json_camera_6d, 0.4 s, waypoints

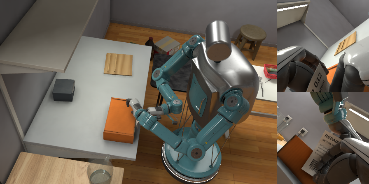R 13 162 1506, -77 57 30, -57 -40 -71, 10, tips 15 34 124, 22 59 125, 4 60 125. L -40 91 1504, -32 25 91, 36 92 -13, 25, tips 16 -26 125, 22 -67 125, 4 -66 125. Base. Camera 2054, 10 -68 -73
{"right": {"position": [0.013, 0.162, 1.506], "rotation": [0.288, 0.718, -0.634, -0.575, -0.400, -0.714], "gripper": 0.010, "thumb": [0.015, 0.034, 0.124], "index": [0.022, 0.059, 0.125], "middle": [0.004, 0.060, 0.125]}, "left": {"position": [-0.040, 0.091, 1.504], "rotation": [0.877, -0.284, 0.387, 0.358, 0.925, -0.131], "gripper": 0.025, "thumb": [0.016, -0.026, 0.125], "index": [0.022, -0.067, 0.125], "middle": [0.004, -0.066, 0.125]}, "base": [0.000, 0.000, 0.000]}

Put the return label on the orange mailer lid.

{"right": {"position": [0.020, 0.163, 1.507], "rotation": [0.287, 0.718, -0.634, -0.576, -0.400, -0.713], "gripper": 0.011, "thumb": [0.015, 0.034, 0.124], "index": [0.022, 0.059, 0.125], "middle": [0.004, 0.061, 0.125]}, "left": {"position": [-0.037, 0.079, 1.473], "rotation": [0.879, -0.286, 0.382, 0.359, 0.924, -0.132], "gripper": 0.026, "thumb": [0.015, -0.026, 0.124], "index": [0.022, -0.067, 0.125], "middle": [0.004, -0.066, 0.125]}, "base": [0.000, 0.000, 0.000]}
